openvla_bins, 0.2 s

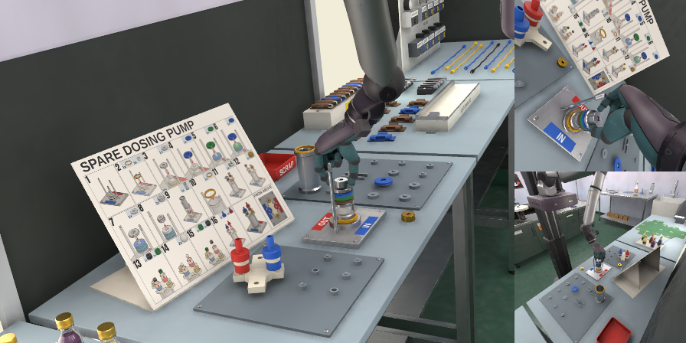R 168 17 1295, 21 83 51, -93 1 37, 18, tips 16 22 124, 15 67 125, 7 43 66, -10 41 59, -21 40 52. Base. Camera 1369, -13 -94 -32

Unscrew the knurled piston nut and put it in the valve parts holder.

129 128 129 142 188 144 43 128 130 128 128 127 128 128 128 131 128 128 131 128 128 131 128 128 128
